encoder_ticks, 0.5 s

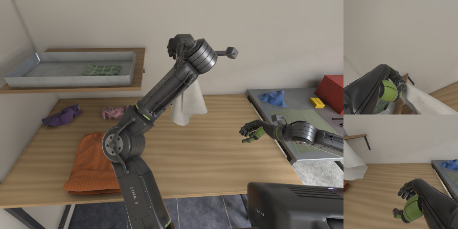R joints 119 61 -102 122 78 -50 95, 480 -126 195, 10 64 -76, 99 -17 -1, 36, tips 15 22 125, 21 72 125, 4 72 125, -12 73 121, -27 75 109. L joints 124 24 -65 77 47 -92 48, 576 149 511, 61 9 -79, -78 -11 -62, 0, tips 16 -47 120, 22 -58 125, 4 -57 125, -12 -52 122, -28 -55 110. Torso joints 273. Base. Camera -46 231 777, 76 -6 -65, -6 -100 1
3399,2740,888,3436,2937,1479,3126,36,15,22,125,21,72,125,4,72,125,-12,73,121,-27,75,109,3455,2321,1304,2919,2584,1006,2592,0,16,-47,120,22,-58,125,4,-57,125,-12,-52,122,-28,-55,110,273,0,0,2048

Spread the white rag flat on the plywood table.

3381,2726,889,3460,2825,1471,3271,35,15,21,125,21,73,126,4,72,125,-12,73,122,-27,75,109,3437,2304,1295,2901,2567,1026,2601,0,18,-66,110,20,-42,118,5,-50,122,-12,-52,122,-28,-55,110,273,0,0,2048
